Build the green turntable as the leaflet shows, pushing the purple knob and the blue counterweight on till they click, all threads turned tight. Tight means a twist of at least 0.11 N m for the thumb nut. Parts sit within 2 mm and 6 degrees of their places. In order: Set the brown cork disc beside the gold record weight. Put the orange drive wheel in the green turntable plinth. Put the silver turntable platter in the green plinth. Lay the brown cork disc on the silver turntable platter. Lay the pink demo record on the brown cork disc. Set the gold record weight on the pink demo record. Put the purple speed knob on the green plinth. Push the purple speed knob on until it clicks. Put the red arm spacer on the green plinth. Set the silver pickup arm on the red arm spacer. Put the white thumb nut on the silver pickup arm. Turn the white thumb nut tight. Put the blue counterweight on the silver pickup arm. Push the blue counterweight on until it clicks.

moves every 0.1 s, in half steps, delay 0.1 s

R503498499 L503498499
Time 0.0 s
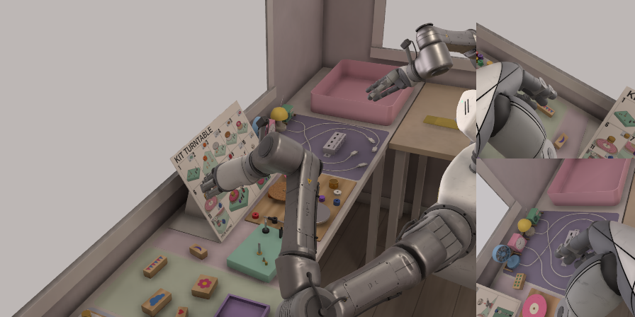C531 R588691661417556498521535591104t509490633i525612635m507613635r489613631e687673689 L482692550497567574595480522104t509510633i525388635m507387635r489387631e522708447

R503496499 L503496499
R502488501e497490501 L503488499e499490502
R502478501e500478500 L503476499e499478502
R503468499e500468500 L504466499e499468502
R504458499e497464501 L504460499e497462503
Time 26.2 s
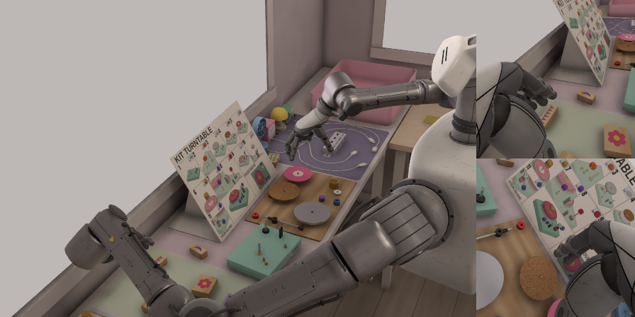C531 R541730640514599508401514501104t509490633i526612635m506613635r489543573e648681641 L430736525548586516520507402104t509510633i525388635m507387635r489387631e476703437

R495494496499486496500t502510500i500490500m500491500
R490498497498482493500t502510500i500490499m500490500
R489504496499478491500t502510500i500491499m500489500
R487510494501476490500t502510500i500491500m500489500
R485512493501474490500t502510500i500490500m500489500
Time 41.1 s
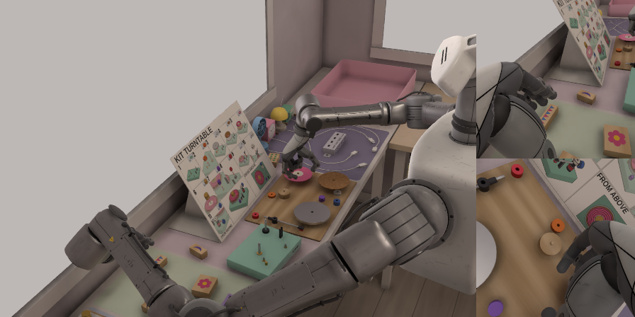C531 R537758652542591492411543515028t515521622i517582624m507547580r489544571e625697638 L430736525548586516520507402104t509510633i525388635m507387635r489387631e476703437

R472502496505548516500t499499502i500498500m500500498r500500499
R472502496508546515500t498492502i500497499m500499500r500500501
R470504495510546516500t500497498i500498498m500500501r500500501
R471504493510546516500t500502498i500498500m500500501
R471506493510546514500t501505498i500497500e481532481
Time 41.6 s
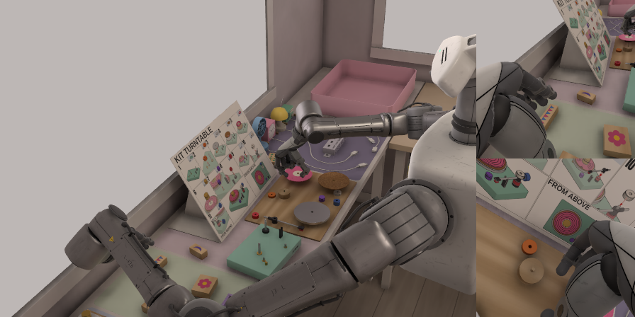C531 R528759651522596484422527556028t514518623i517579624m507547580r489544572e626704634 L430736525548586516520507402104t509510633i525388635m507387635r489387631e476703437

R471506493513548512500e473532479
R469508492514548510500t500504500
R469510491514546510500t500501500i500498499
R469510491516546509500t500503499i501496498m500500497r500500497
R469510491517544507500t500502500i500501500m499500500r500499500
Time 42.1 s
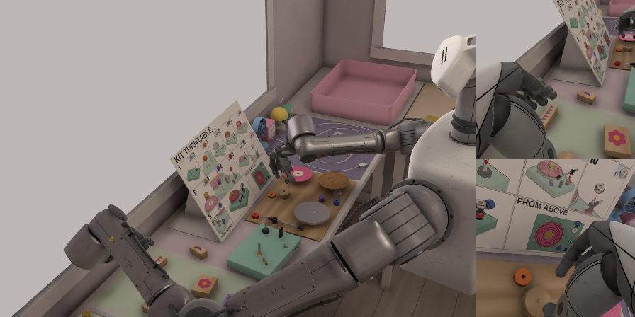C531 R518762650505599489452512587021t515524622i517575623m507547580r489544572e619713628 L430736525548586516520507402104t509510633i525388635m507387635r489387631e476703437

R471510493515542505500m500500501r500500501
R476510495511534504500r500500501
R481508494508524502500
R489506496506514500500
hold
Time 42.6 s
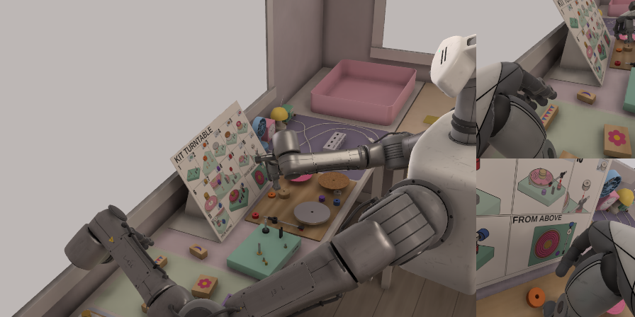C531 R511764649499600499481501598020t516526622i517576624m507547580r489543571e607720620 L430736525548586516520507402104t509510633i525388635m507387635r489387631e476703437

hold
R503498499
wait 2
R502516501
R504532501e499504496
R504540499
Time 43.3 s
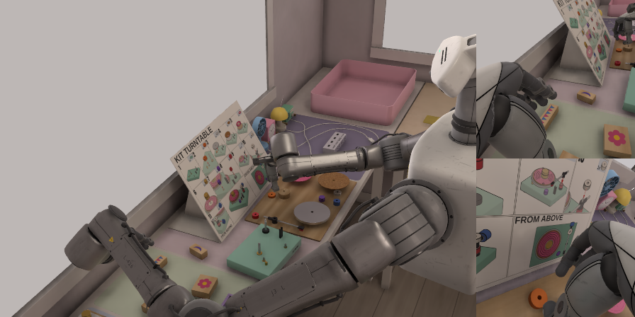C531 R511766649500600500482500598020t516526622i517576624m507547580r489543571e605721619 L430736525548586516520508402104t509510633i525388635m507387635r489387631e476703437

R504540499
R503534499
R502522501
R503510499
R503502499
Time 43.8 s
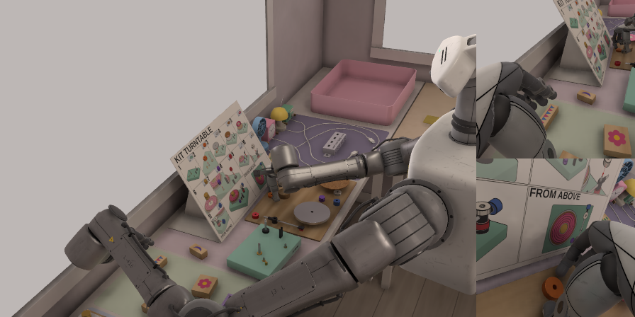C531 R511776649500600500482500598020t516526622i517576623m507547580r489543571e605723617 L430736525548586516520508402104t509510633i525388635m507387635r489387631e476703437

Ri500500501
Rt500502500i500499500
Rt501505500i501496500
hold
Rt501505500
Rt501505500i500496500
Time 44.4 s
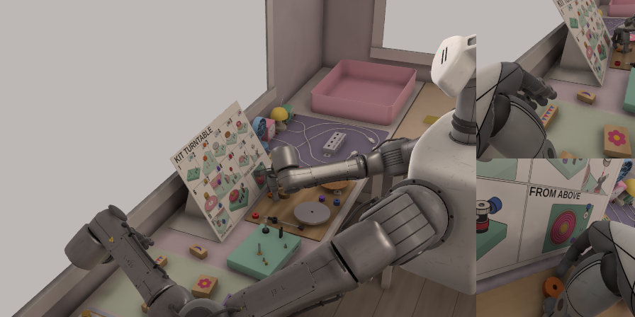C531 R511776649500600501482499598015t516530622i518575623m507547580r489543571e605724617 L430736525548586516520508402104t509510633i525388635m507387635r489387631e476703437

Rt501505500i500496500
Rt501505500i500496500
Rt500501500i500500501
Rt500502499i500497499m500500499
Rt500505498i501494498m500500497r500500497
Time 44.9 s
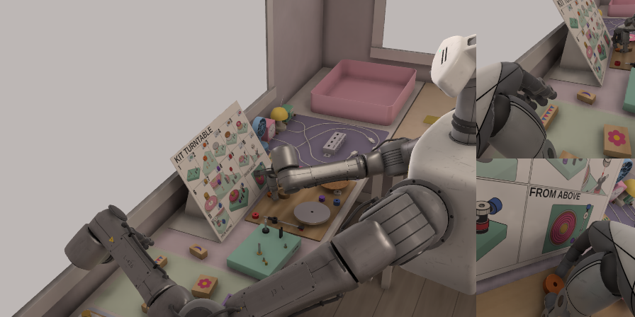C531 R511776649500600501482499598010t517535622i517574624m507547580r489543571e605723617 L430736525548586516520508402104t509510633i525388635m507387635r489387631e476703437

R503500499t500507497i501491497m500500496
R503488497t500506498r500500497
R506474494498498499500t500506498m500500497r500500497
R513462485499490502500t500504499i501496499m500500497r500500497
R521456473499480502500t500502500i501498500m500500497r500500497
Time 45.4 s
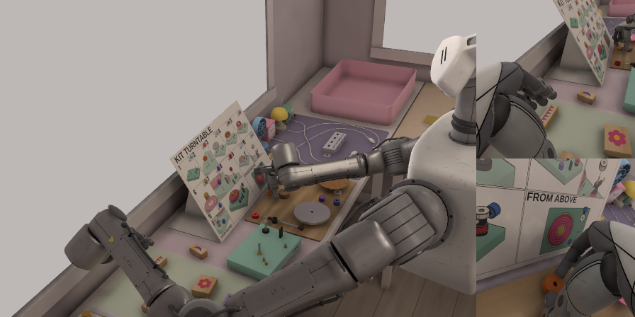C531 R511772648500600500481500598008t517535621i518572623m507547575r489543567e606723617 L430736525548586516520507402104t509510633i525388635m507387635r489387631e476703437

R523458461500470500500m500500497r500501497e537486522
R519466453500464500500t500504499i500496499m500500497e535484523
R513472452498462499500i500495498r500501498
R510478449498462499500t500505498i500494498m500501498r500501498
R506480447498462499500t500506498i501494498m500501498
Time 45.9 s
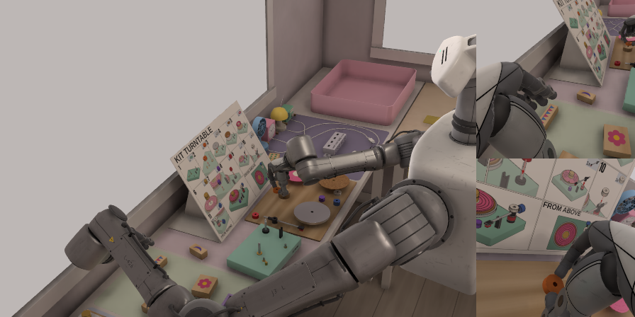C531 R516763636499600500452499588009t517535622i518573623m507547571r489545563e616720623 L430736525548586516520508402104t509510633i525388635m507387635r489387631e476703437

R506482447500462500500t500507498i501493498m500501498r500501498
R504484447500462500500t500507498m500501498r500501499
R504486447498462499500t500506498i501494498
R500488446498462499500t500507498i501493498
R499490443498462499500t500507498e505484512
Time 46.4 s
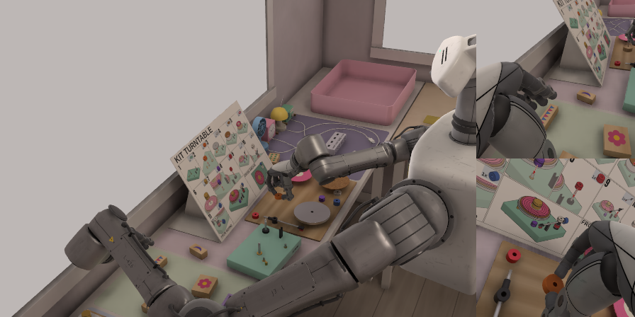C531 R516759622500600500424500565009t517535622i518572623m507549568r489546561e622718625 L430736525548586516520508402104t509510633i525388635m507387635r489387631e476703437

R499490443500462500500t500507499e502482513
R498490445499462502500t500507499
R498492445497462501500t500507498
R498494447498462499500
R498494447498462499500
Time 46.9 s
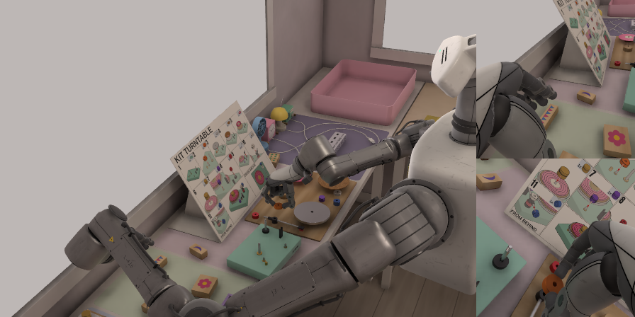C531 R515757606500600500406500534009t517535622i518572623m507549568r489546561e623714628 L430736525548586516520508402104t509510633i525388635m507387635r489387631e476703437

R496494446498462499500
R494498444500462500500
R492498443499462502500t500506498
R492498443497462501500t500506498
R492498445498462499500t500506498
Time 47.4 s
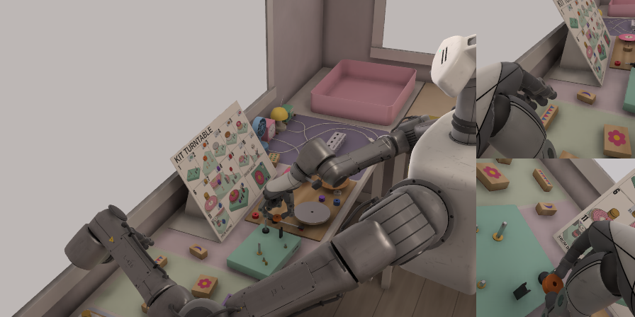C531 R513757591500600500400500499009t517535622i518572623m507549568r489546561e619711629 L430736525548586516520507402104t509510633i525388635m507387635r489387631e476703437

R491500447500464500500t500507498
R491502449500464500500t500507498
R489504446498462499500t500507498
R487506446497462501500t500507498
R484508449497462501500t500507498
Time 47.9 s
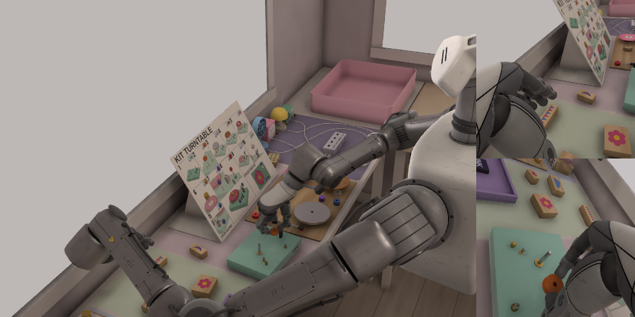C531 R510758576500600500407500464009t517535622i518572623m507549568r489546561e611708630 L430736525548586516520507402104t509510633i525388635m507387635r489387631e476703437

R484510451500462500500t500506498
R481512452500464500500t500507498e443476495
R480514458500466500500t500507498
R478518464497474501500t500507498
R479518475497484501500t500506498
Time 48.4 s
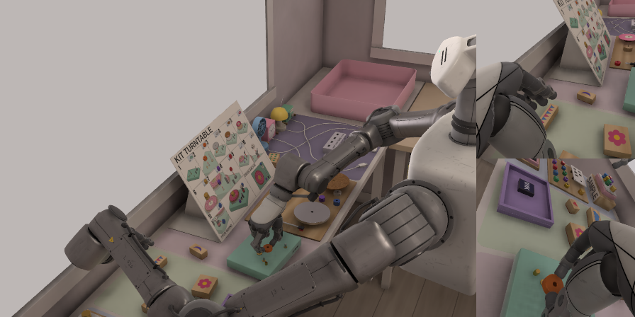C531 R504762564500600500424500435009t517535622i518572623m507549568r489546561e597703629 L430736525548586516520507402104t509510633i525388635m507387635r489387631e476703437

R488512486500492500500t500506498
Rt500505498i501494498
Rt500504499i501495498
Rt499502499i500498499m500499501
Rt499502499m500499502r500500502
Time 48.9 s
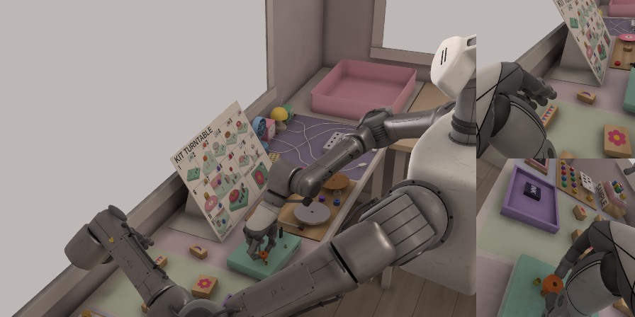C531 R501764561500600500428500431009t517535622i518572623m507549568r489546561e592703626 L430736525548586516520508402104t509510633i525388635m507387635r489387631e476703437

R505502504497500501500t499503499m500499503r500499502
R506506506496500501500t500503499r500499502
R505510506
R504510501
R503506499
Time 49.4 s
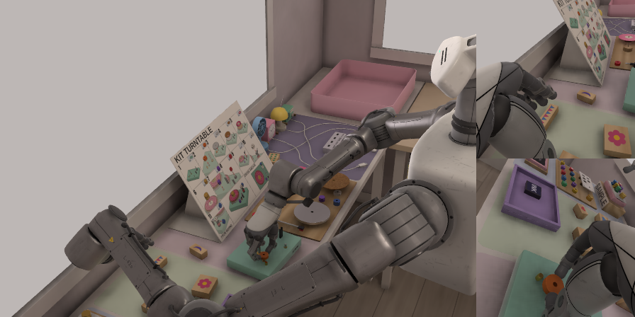C531 R502766562500600498428498431009t517535622i518573623m507548571r489545563e593703627 L430736525548586516520508402104t509510633i525388635m507387635r489387631e476703437

Rt499502500m500500501r500500501
hold
hold
R504500501t500503499
R504506501
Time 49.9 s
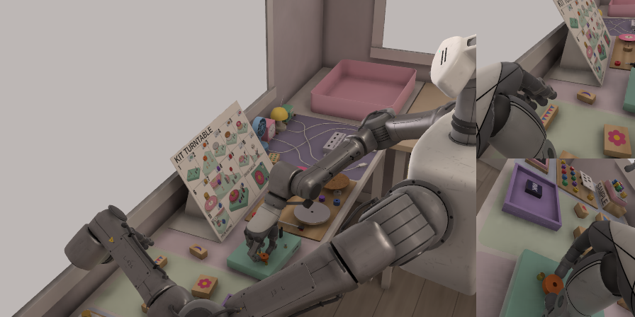C531 R502767562500600498428498431010t517534622i518573623m507548572r489545564e593704626 L430736525548586516520508402104t509510633i525388635m507387635r489387631e476703437

R502510501
R503508499
R504504499
hold
hold
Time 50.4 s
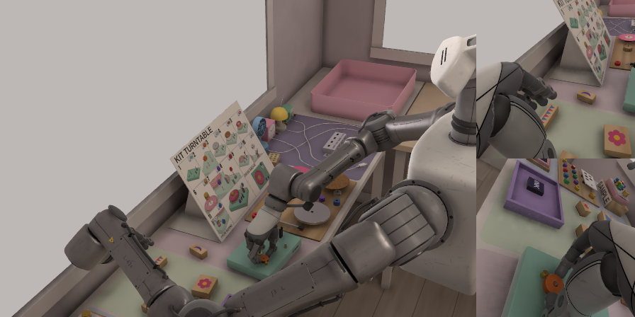C531 R502769562500600498428498431009t517535622i518573623m507548572r489545564e594705626 L430736525548586516520508402104t509510633i525388635m507387635r489387631e476703437

Rt499503500
Rt499501500i500498500
Rt500500499i500501500
Rt500499500
Rt500499500
Rt500499500i500501500
R502498501t500498500i500502500
Rt500498500
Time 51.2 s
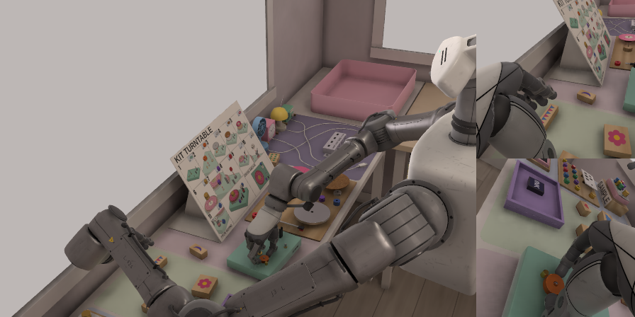C531 R502769562500600498428498431011t517534622i517575623m507548572r489545564e594705626 L430736525548586516520508402104t509510633i525388635m507387635r489387631e476703437

hold
R502490501t499495500m500499504r500499503
R504478501i500499500m500499506r500499505
R507474504m500500506r500499505
R508474507i500498500m500500504r500499504
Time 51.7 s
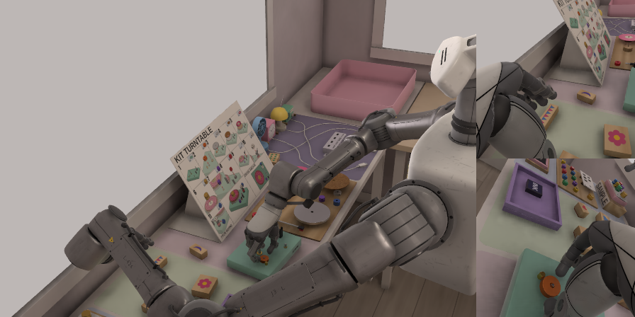C531 R502766562500600498428498431017t516528622i517576623m507547577r489544568e594704626 L430736525548586516520508402104t509510633i525388635m507387635r489387631e476703437

R506482506
R505492504
Rm500500501r500500501
R502498501
hold
Rt499498502i500505502m500501502
Rt497485509i499523504m499507515r500501508
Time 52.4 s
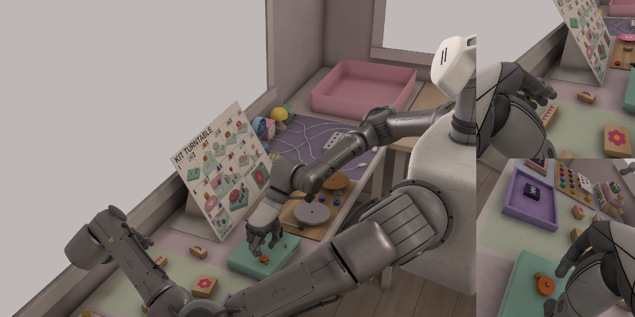C531 R503763563500600498428498431017t516527622i517574623m507547580r489543571e594702628 L430736525548586516520508402104t509510633i525388635m507387635r489387631e476703437

Rt493465510i502542500m498535537r498513532
Rt492449499i505553490m499572535r496553548
Rt493450484i508542486m501580514r497587531
Ri506525488m502555497r500582503
Rm501527492r503547487
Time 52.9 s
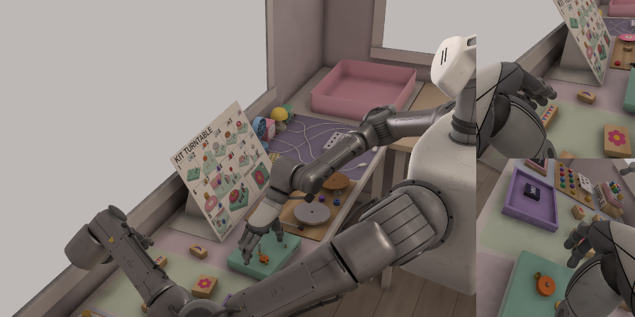C531 R503763563500600498428498431104t507478627i522632618m505614622r486594622e594702628 L430736525548586516520508402104t509510633i525388635m507387635r489387631e476703437

Rm500511495r503518490
Rt500497496
Ri500499501m500501500r500501500
R510490509502504501500t500502501i500496504m500496505r500496504
R521478525502514501500t501506504i500492507m500492508r500492507
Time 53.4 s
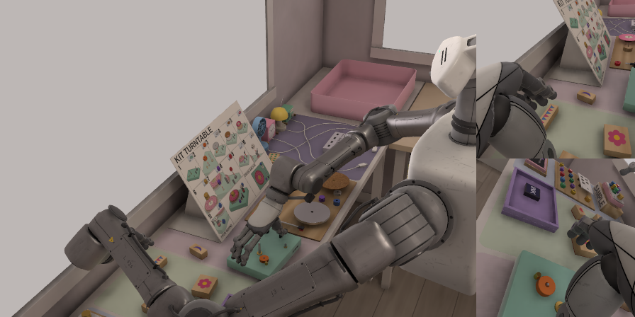C531 R503763563500600498428498431104t506461615i525642612m506642613r489643609e594702628 L430736525548586516520508402104t509510633i525388635m507387635r489387631e476703437

R537472549499524502500t501508508i500490509m500490509r500490509
R551476570499530502500t501511509i500489509m500489509r500489509
R562484582499534502500i500490508m500495504r500490508
R563488587499534502500i500495504m500495504r500495504
R563494587499532502500i500497503m500496503r500497502
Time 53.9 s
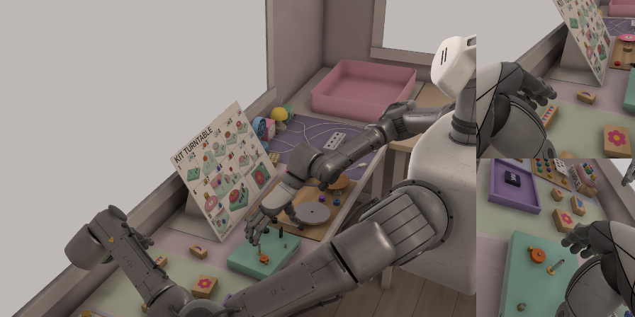C531 R513758578498600499414497449104t507473625i525628625m506629625r489628622e613701634 L430736525548586516520508402104t509510633i525388635m507387635r489387631e476703437

R563498587500532500500r500499501
R565502587500532500500t500501500
R565504587500532500500t500502500i500499500
R564510585502532501500t500503502i500497501m500498501
R559516581501530503500t500502500i500500499m501500500
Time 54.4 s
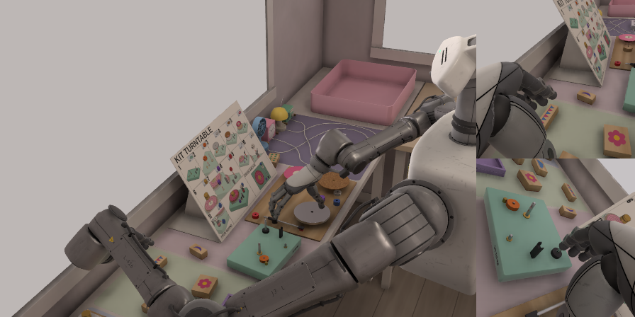C531 R530757602496600499403496477104t507476626i525625628m506625628r489625624e640698637 L430736525548586516520508402104t509510633i525388635m507387635r489387631e476703437

R549518565501524503500i500501500
R534518546500514500500m500501499
R519514527501508498500
R508506509
R503500499502500501500
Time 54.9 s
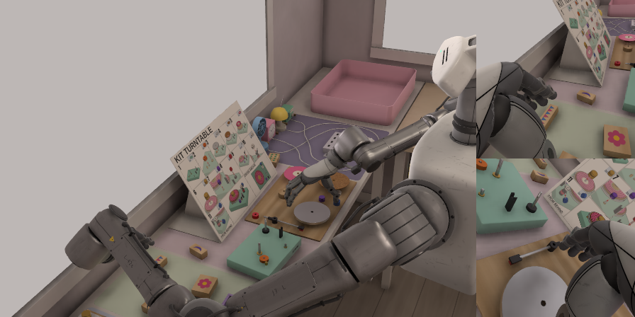C531 R541762617495600499400495496104t507478627i525625628m507625628r489625624e654696635 L430736525548586516520507402104t509510633i525388635m507387635r489387631e476703437

hold
hold
R503508499
R501526498
R501538496
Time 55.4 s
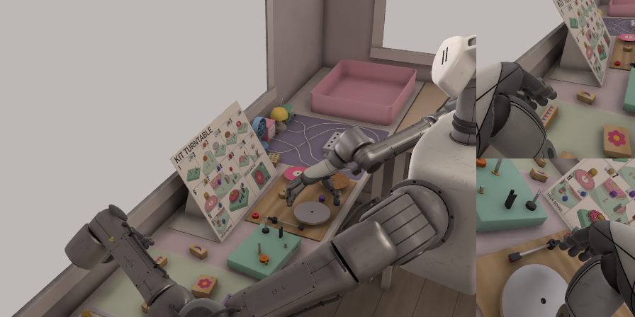C531 R542763617495600500400495496104t507478627i525625628m506625628r489625624e655697635 L430736525548586516520507402104t509510633i525388635m507387635r489387631e476703437

R503540497
R503534499
R503526499
R501514498
hold
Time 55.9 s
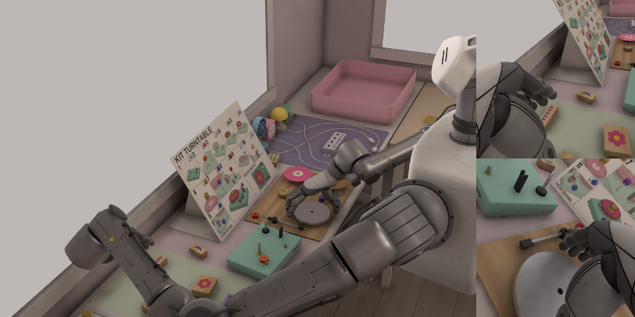C531 R542772617495600500400495496104t507478627i525625628m506625628r489625624e654703632 L430736525548586516520507402104t509510633i525388635m507387635r489387631e476703437

hold
Rt500502501i500496502m500499501r500498501
Rt501506503i500492505m500495504r500494504
Rt501509505i500490506m500492506r500491506
Rt501510505i500489505m500490506r500490506
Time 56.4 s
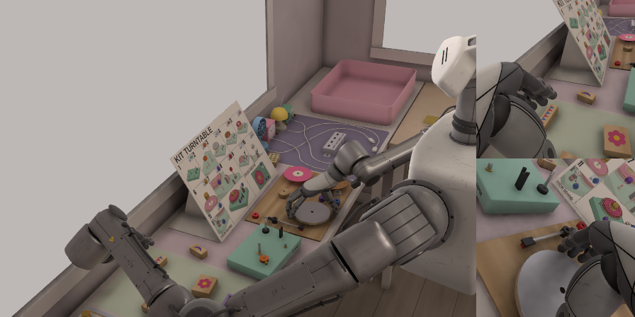C531 R542773617495600500400495496104t508482628i525620631m506622630r489622627e654704632 L430736525548586516520507402104t509510633i525388635m507387635r489387631e476703437

R503500499t501505503m500489504r500489504
Rt500501500i500498501m500489502r500494502e494494505
Rt498488495m500500499r500496500
R502500501t498502500i500493502m500499500r500499500
Rt498516504i499486504m500494501r500497501
